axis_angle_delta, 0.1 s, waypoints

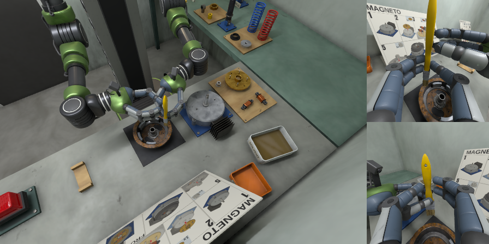R 583 -110 207, 70 72 0, 72 -70 0, 18, tips 0 -17 145, 12 18 146, -12 18 146. L 593 -90 164, 71 -69 -14, -69 -72 3, 5, tips 0 10 145, 12 -12 146, -12 -13 146. Base. Camera 884 -219 665, -40 28 -87, 54 84 1

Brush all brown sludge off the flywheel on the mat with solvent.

right position: -2.8 -4.0 1.0; rotation: -0.48 -0.25 0.84 0.6; gripper: 5.1; thumb: 0.0 -2.0 0.0; index: 0.0 1.9 0.0; middle: 0.0 1.9 0.0
left position: 0.8 1.0 0.0; rotation: -0.03 -0.25 -0.97 0.5; gripper: 0.0; thumb: 0.0 -2.1 -1.2; index: 0.0 1.7 -0.8; middle: 0.0 1.9 -0.9
base: 0.0 -0.1 0.0
